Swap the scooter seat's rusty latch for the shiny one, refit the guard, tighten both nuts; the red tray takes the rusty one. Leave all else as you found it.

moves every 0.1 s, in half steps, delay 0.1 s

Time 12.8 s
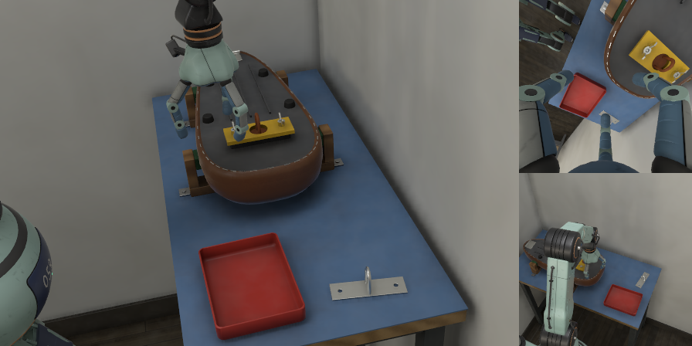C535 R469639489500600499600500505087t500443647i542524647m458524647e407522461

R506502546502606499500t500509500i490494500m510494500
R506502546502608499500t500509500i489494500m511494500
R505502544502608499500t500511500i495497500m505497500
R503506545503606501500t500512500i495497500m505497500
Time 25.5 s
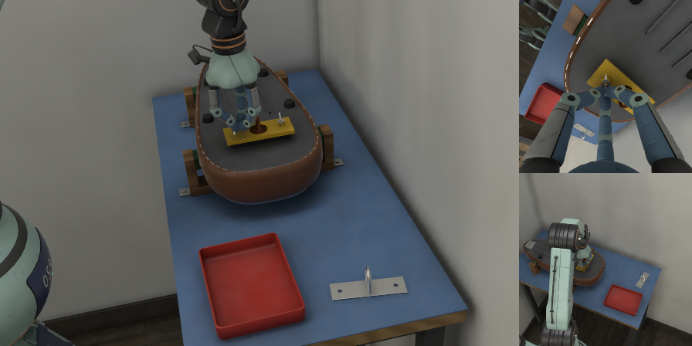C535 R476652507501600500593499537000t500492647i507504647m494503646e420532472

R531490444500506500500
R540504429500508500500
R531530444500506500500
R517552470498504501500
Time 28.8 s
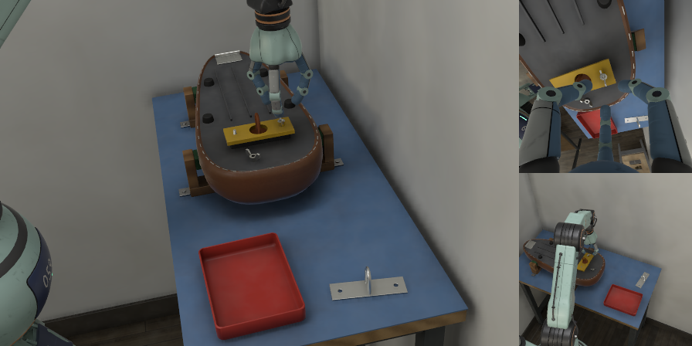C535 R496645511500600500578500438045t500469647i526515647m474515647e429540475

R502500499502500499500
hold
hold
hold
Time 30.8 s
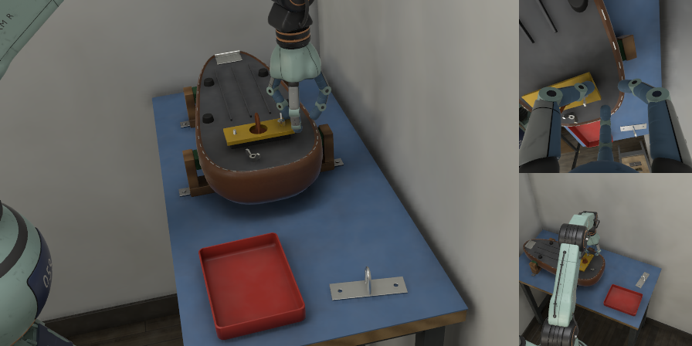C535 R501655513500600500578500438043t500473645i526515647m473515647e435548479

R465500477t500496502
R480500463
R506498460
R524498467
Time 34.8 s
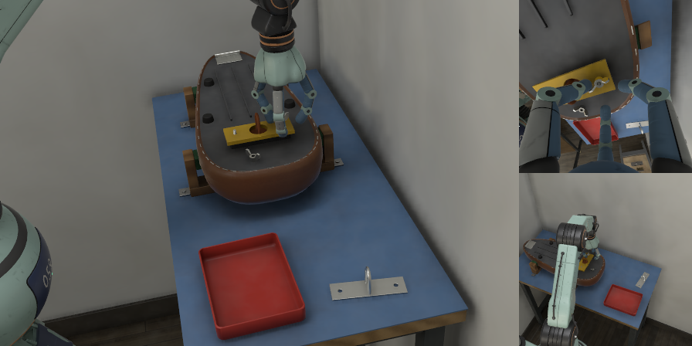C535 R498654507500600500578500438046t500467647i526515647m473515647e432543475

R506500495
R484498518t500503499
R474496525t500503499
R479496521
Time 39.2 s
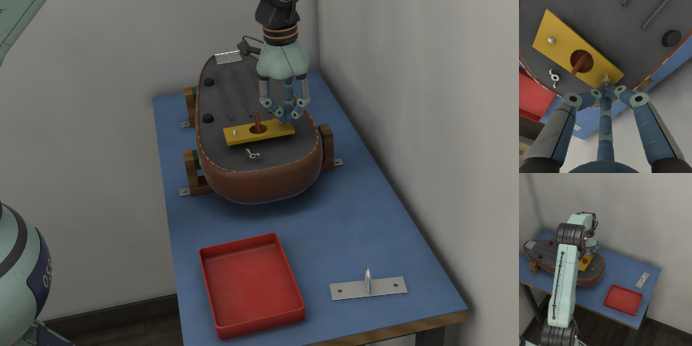C535 R498653511500600500593500536000t500493647i507505647m494504646e433545477

R498486486499454498500
R497490479499432498500
R497496475500412500500
R496502473498406501500t500509496i489490493m507496496
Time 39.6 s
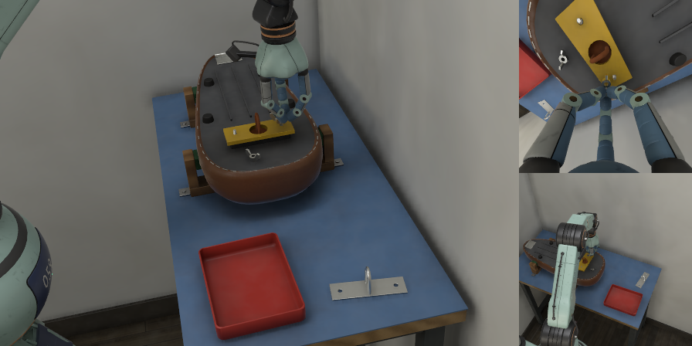C535 R498651507500600500565500576000t500493647i507505647m494504646e431542474

R498502472498404501500t500510495i488490492m508495495
R496506473500404500500i488489492
R496514473500408500500i488489491
R498530481500436500500
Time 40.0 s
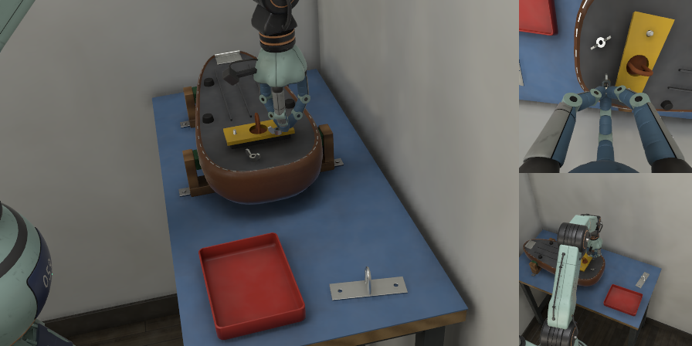C535 R497652501500600500500500600000t500493647i507505647m494504646e431541472

R498546492500468500500
R499544498500486500500t500509495i490490493m506496496
R500530500t500506497i493493496m504498498
R500514500t500502499i498498498m501499499
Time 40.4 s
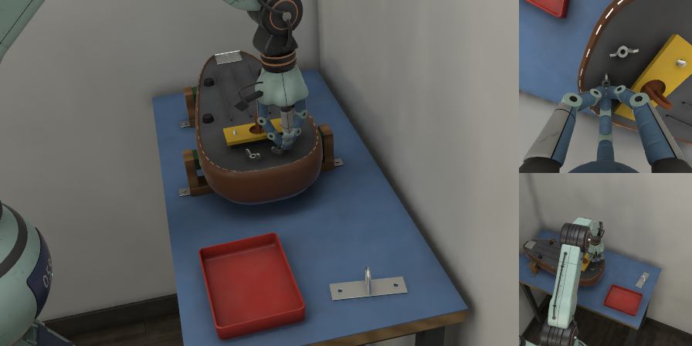C535 R497661500500600500485500599000t500493647i507505647m494504646e434544473

Rt500499500i501500500m499501500
Rt500497500i503501500m498502500
Rt500495500i504502500m496502500
Rt500488499i509505499m491505500
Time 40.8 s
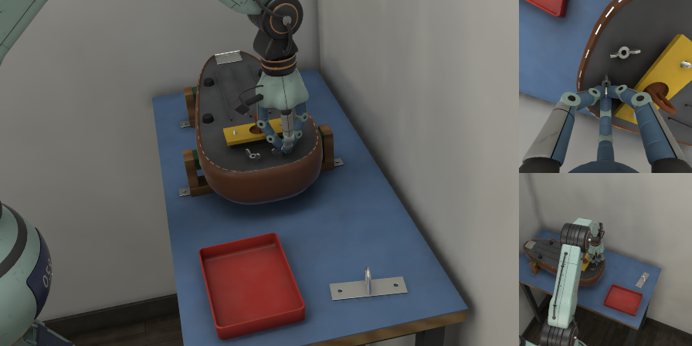C535 R497661500500600500485500599006t500489648i510507647m492505646e434544473

Rt500491499i507503499m493504500
Rt500495499i504502500
hold
Rt500501500
Ri500499500
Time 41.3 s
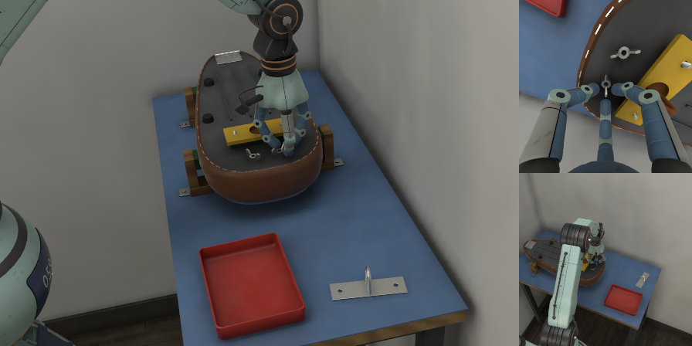C535 R497661500500600500485500599021t500482647i516509647m485509646e434544473

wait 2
R500482500
R500468500
R500468500
R500476500t500494500i505503500m494503500
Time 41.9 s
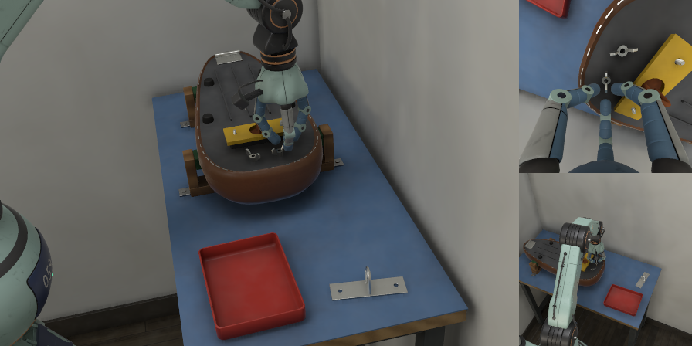C535 R497657500500600500485500599021t500482647i516509647m485509646e432542472

R500472500t500482500i515509500m484509500
R497464504t500471500i525515500m475514501
R481458520500498500500t500469500i528516500m472516501
R463460539500496500500
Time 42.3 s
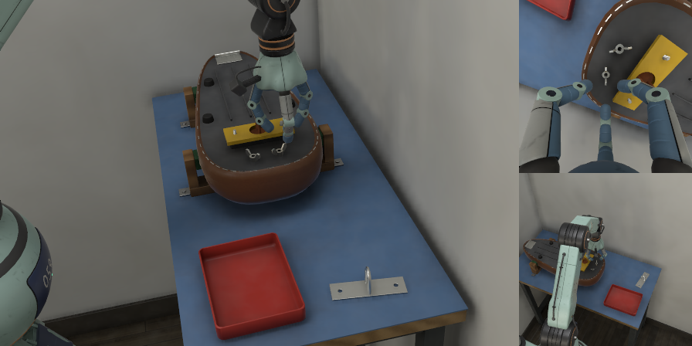C535 R496650501500600500485500599064t500458647i534519647m466519647e428538471

R447480558500494500500m489506499
R442506565500494500500
R458540546498496501500i501501500
R480562523
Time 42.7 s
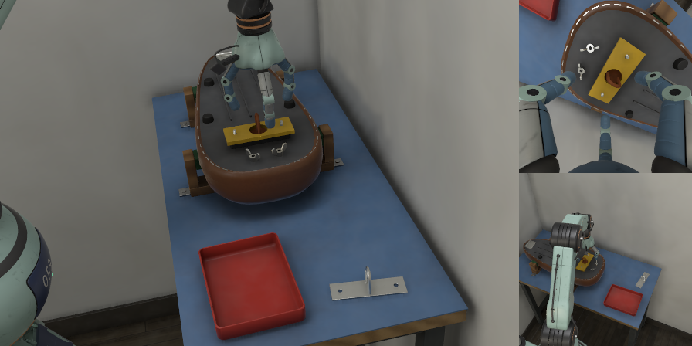C535 R485648513501600500481500598097t500444647i549528647m451528647e424537476

R496558506501498502500
R500542500
R499520498
hold
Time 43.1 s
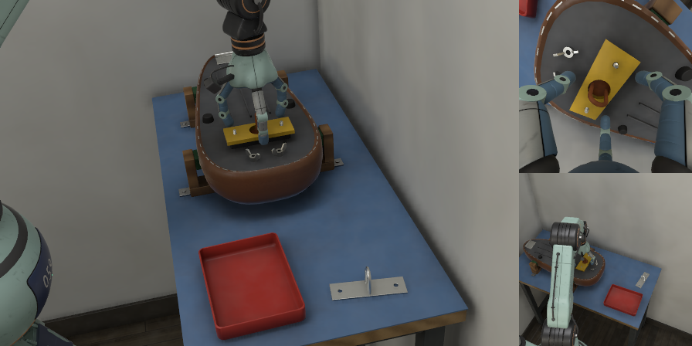C535 R484659514500600500480500598097t500444647i549528647m451528647e427540479

R500500500
Rt500506500i495497500m505497500
Rt500512500i490494500m511494500
Ri490494500m511494500
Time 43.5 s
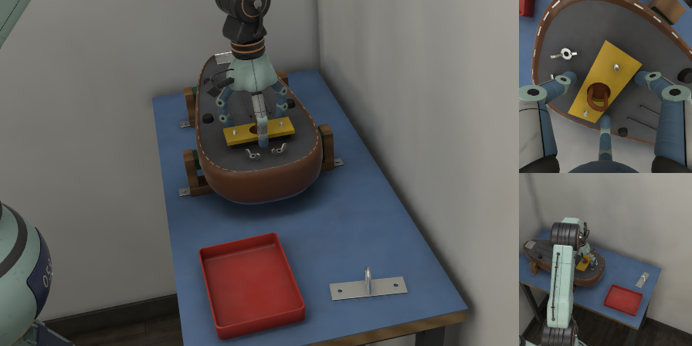C535 R484659514500600500480500598086t500450647i545525647m455525647e427540479

Rt500510500i490495500m510495500
Rt500503499i495497499m505497499
Rt500508498i489494498m510494498
Rt500513497i484490496m515491496
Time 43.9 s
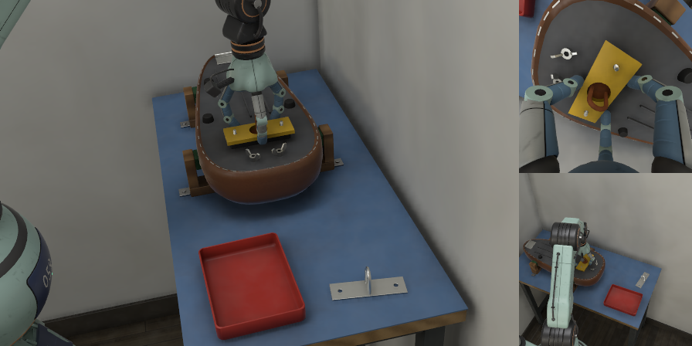C535 R484659514500600500480500598068t500456646i535521646m464521646e427540479

Rt500514497m514491496
Rt500517497i488490497m512490497
Rt500514498i495492498m505492499
Rt500511499i500493500m501493500
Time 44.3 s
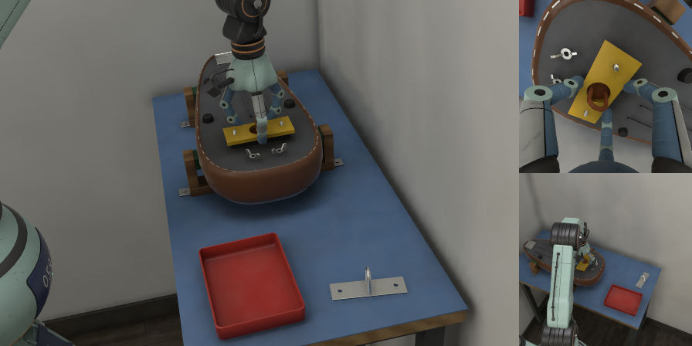C535 R484659514500600500480500598060t500457646i529520645m471520645e427540479

Rt500508499i503494500m498494500
Rt500507499i504495500m497495500
R500498500t500506499i504497500m496497500
R500484500t500505499i504498500m496498500
R500468500
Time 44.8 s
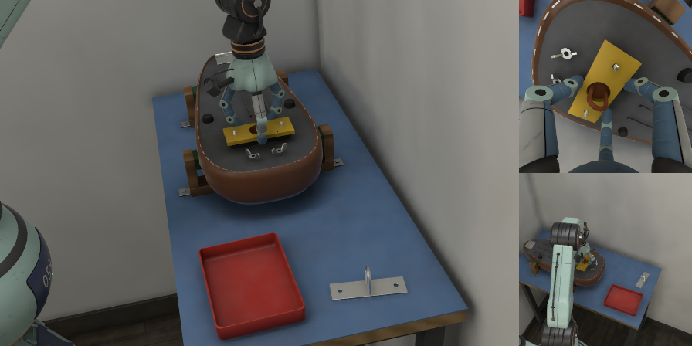C535 R484659514500600500480500598063t500456647i531520646m469520646e427540478

R500452500t500506499i503497500m497497500
R501442506t500510499i500494500m500494500
R495448533t500512498i497492499m503492499
R493460565t500510498
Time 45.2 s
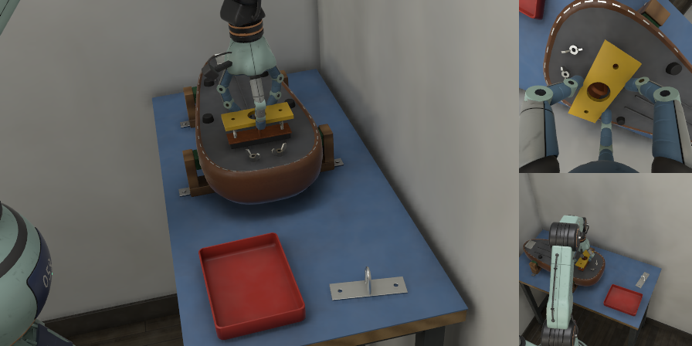C535 R484648516500600500480500598064t500457647i532520646m468520646e423536477

R492480592t500509498i500494499m500493499
R491498604t500507499i502495500m498495500
R491504608t500507499i502497500m498497500
R491508608
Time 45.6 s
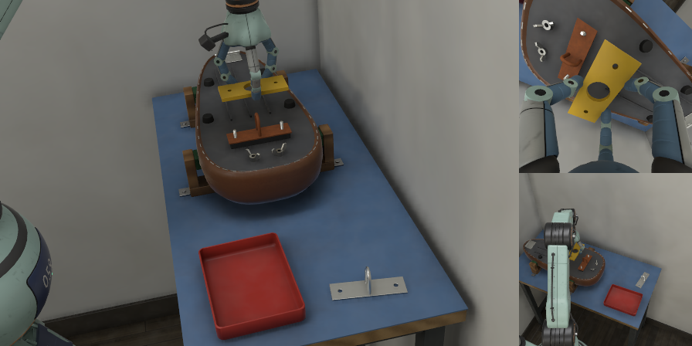C535 R482644536500600499480501598064t500456647i532520646m468520646e424542488

R490528597i501496500m499496500
R492550583t500508499i501495500m499495500
R496564548
R499566516
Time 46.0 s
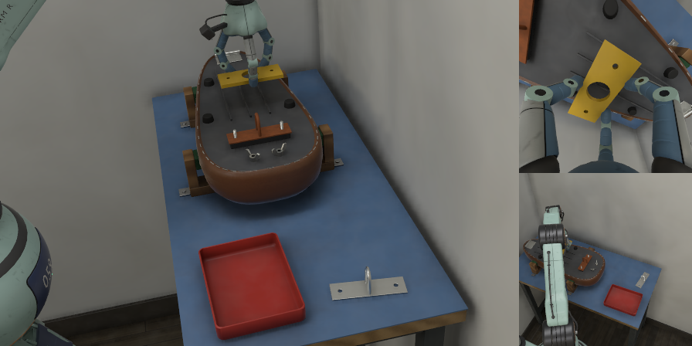C535 R480650554500600499480501598064t500456647i532520646m468520646e426551497

R500550500
R501534497t500506499i501497500m499497500
R500516500t500502500i500499500m500499500
Rt500499500i501501500m499501500
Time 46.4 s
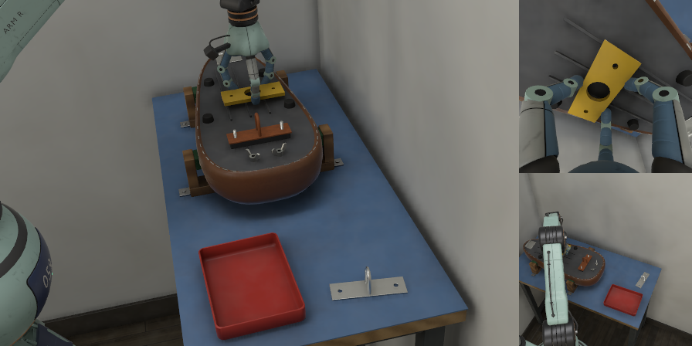C535 R480662556500600500480500598064t500456647i532520646m468520646e428557501

Rt500497500i503502500m497501500
Rt500495500i505502500m495502500
Rt500488500i514506500m486507500
Rt500492500m488506500
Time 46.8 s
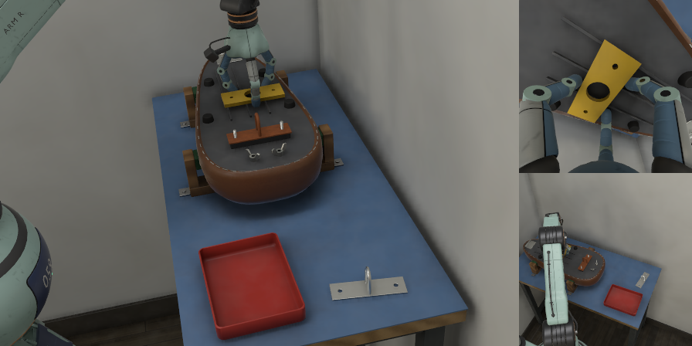C535 R480662556500600500480500598073t500451647i536522647m464522646e428557501

Rt500497500i508504500
hold
Rt500502500
hold
hold
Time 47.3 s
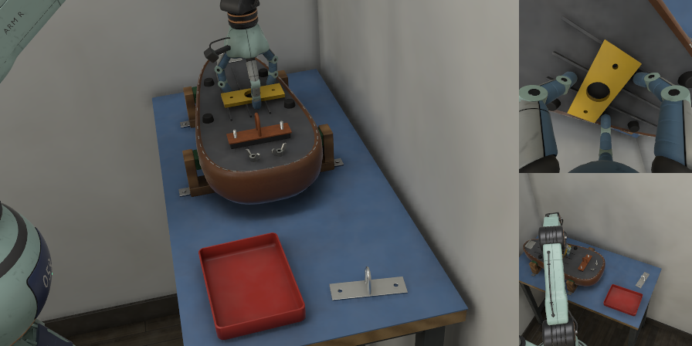C535 R480662556500600500480500598091t500446647i546527647m454527646e428557501

R500484500
R500468500
R500470500
R500478500t500505500i495497500m505496500
